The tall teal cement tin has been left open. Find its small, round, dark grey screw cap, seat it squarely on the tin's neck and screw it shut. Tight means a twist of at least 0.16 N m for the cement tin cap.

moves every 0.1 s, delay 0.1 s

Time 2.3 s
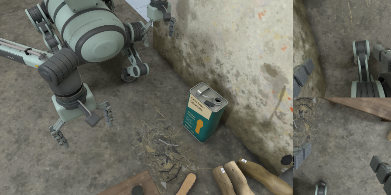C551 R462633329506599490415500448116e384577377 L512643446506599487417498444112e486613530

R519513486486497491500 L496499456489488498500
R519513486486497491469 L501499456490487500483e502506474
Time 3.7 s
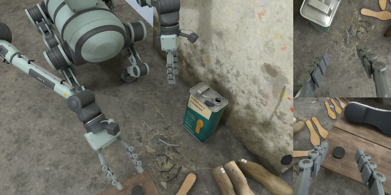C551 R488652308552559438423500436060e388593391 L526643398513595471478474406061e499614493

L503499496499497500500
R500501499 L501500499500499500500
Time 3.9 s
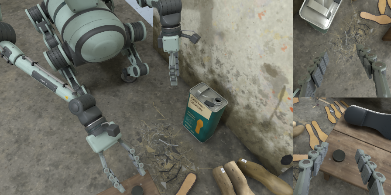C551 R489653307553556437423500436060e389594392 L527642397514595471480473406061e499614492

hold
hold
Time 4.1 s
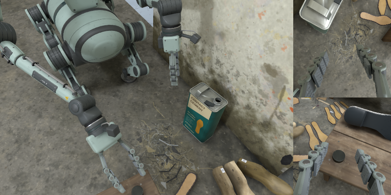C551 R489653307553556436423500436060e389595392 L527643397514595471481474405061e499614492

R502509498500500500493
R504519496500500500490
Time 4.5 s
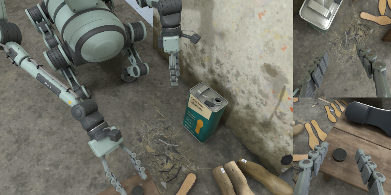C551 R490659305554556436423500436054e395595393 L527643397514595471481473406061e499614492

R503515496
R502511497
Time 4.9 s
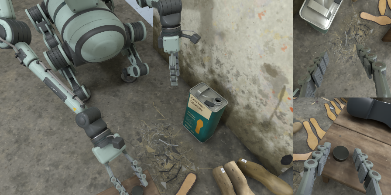C551 R491664304554556436423500436050e401594394 L527643397514595471481474406061e499614492

R500502499
hold
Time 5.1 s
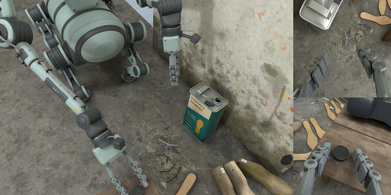C551 R491665304553556436423500436050e401594394 L527643397514595471481474406061e499614492

hold
R500500500500500500460
R500500500500500500460
R500500500500500500460
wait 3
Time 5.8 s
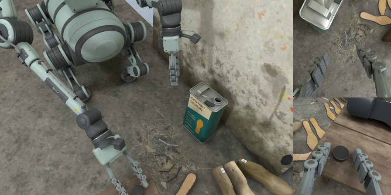C551 R492665304553556436423500436050e401594394 L527643397514595471481474406061e499614492

hold
R500500500500500500460
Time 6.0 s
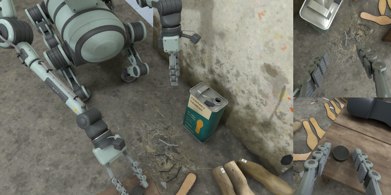C551 R492665304553556436423500436040e401594394 L527643397514595471481473406061e499614492

R500500500500500500466
hold
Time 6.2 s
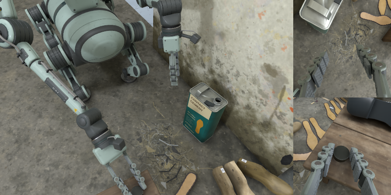C551 R492665304553556436423500436034e401594394 L527643397514595471481473406061e499614492

R500499500
R500491500
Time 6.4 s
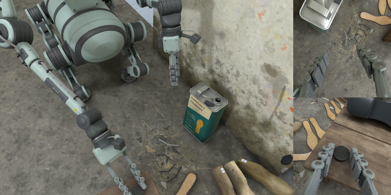C551 R492665304553556436423500436034e401594394 L527643397514595471481473406061e499614492

R500483500
R498478502
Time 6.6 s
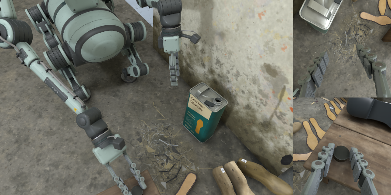C551 R492662304553556436423500436034e398594393 L527643397514595471481473406061e499614492

R497478503
R498486502
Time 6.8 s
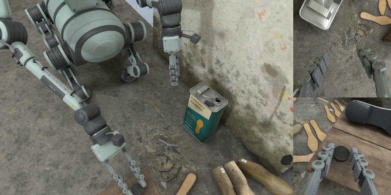C551 R491657304553556436423500436034e394594392 L527643397514595471481473406061e499614492

hold
hold
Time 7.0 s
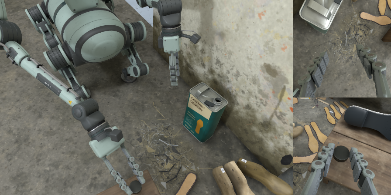C551 R491655305553556436423500436034e393594392 L527643397514595471481473406061e499614492

R505500511500499500500 L503497496500496502500
R510499522500497500500 L507495491501491504500e508496485
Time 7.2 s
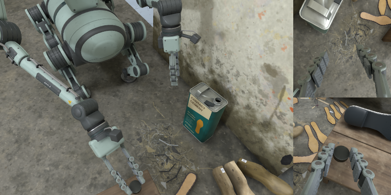C551 R491655305553556437424500436034e393595392 L527643397514595471481474405061e499614491

R514498530500496500500e493507507 L509493486502487505500e514492479
R517498536500495500500e494507508 L510493484503485506500e509491473
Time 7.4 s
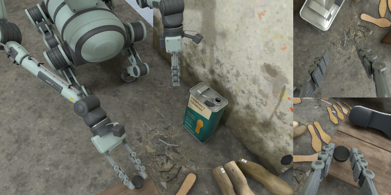C551 R493654311555556438425500434034e391596394 L529641394513595473491474404061e502612486

R519499539500495500500 L510492481502484506500
R519499539500495500500 L508493480502484506500
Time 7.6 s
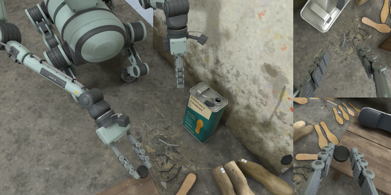C551 R497654320557556440428500431034e390598397 L531640390511597476504476403061e503610479

R519499539500495500500 L505493480503484505500
R519500540500494500500 L503494479503483505500
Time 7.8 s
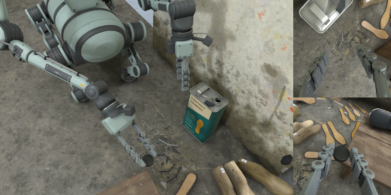C551 R502654328559556442430500428034e390601400 L533638386509597480517478404061e502608472

R518501539500494500500 L501496478503483505500
R518501539500495500500 L499497478503484505500
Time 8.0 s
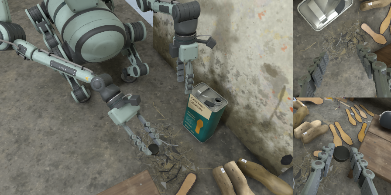C551 R506654337562556445434500425034e390602402 L533637381508598483530482406061e501604465

R519500539500495499500e504507511 L497497478503484504500
R518501539500495500500 L496498478503483503500
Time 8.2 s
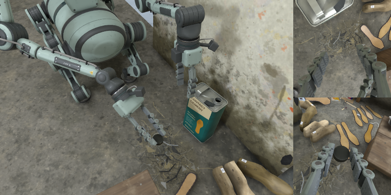C551 R510654346564556447437500423034e391604405 L533636376506599487542486410061e500601458

R516502534500495500500 L494499479503483503500
R514502529500496500500 L492499479503483503500
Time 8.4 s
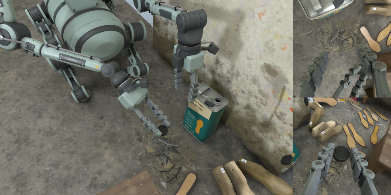C551 R514654355566556450440500420034e392606408 L532636371504599491554490417061e499597452

R510502521501497500500 L490500480503483503500
R507501515 L489501481503484502500
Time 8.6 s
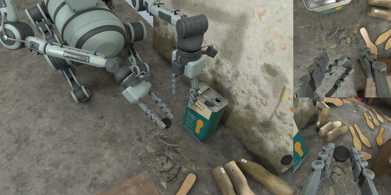C551 R516654360567556451442500419034e394607410 L530636366503600494565494424061e497592446

R503501508500499500500 L490502483503486502500
R501500503 L491501486502488502500
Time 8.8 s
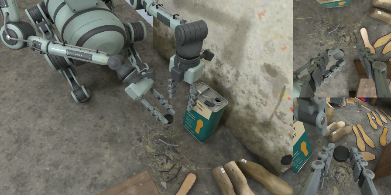C551 R517655363568556452442500418034e394607410 L527637362502600497574497432061e496588442

L493501490502491501500
L495501493501494500500
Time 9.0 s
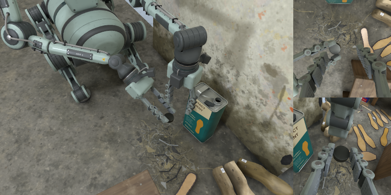C551 R518655363568556452443500418034e394607410 L526637360500600499579499439061e496585439

L498500496500497500500
hold
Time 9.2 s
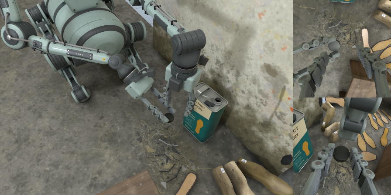C551 R518655363568556452443500418034e394607410 L525637358500600500582500442061e496584438

hold
L500500500500500500500
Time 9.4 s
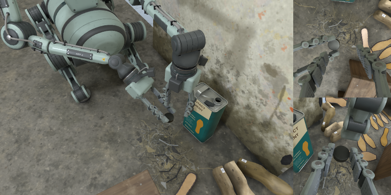C551 R518655363568556452443500418034e394607410 L525637358500600500582500443061e496584438

hold
L499501501500500500493
L494508504
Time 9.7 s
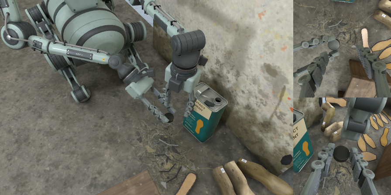C551 R518655363568556452443500418034e394607410 L525637358500600500582500443061e496584438

L489516507500500500487
L488522507
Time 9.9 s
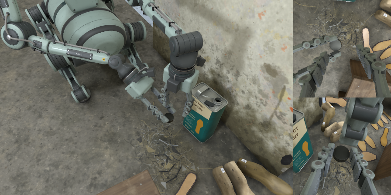C551 R518655363568556452443500418034e394607410 L522640360500600500582500443052e494586440

L490525506
L495525504
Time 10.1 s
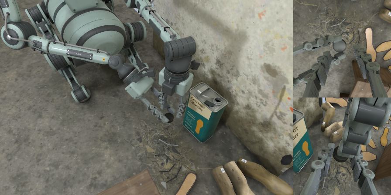C551 R518655363568556452443500418034e394607410 L520646361500600500582500443048e492589441

L499522502
L500516501
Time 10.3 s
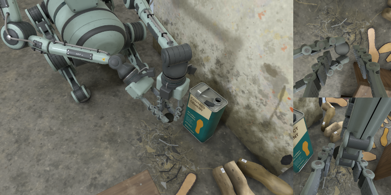C551 R518655363568556452443500418034e394607410 L520651362500600500582500443048e492589442

L500511500
L500507500
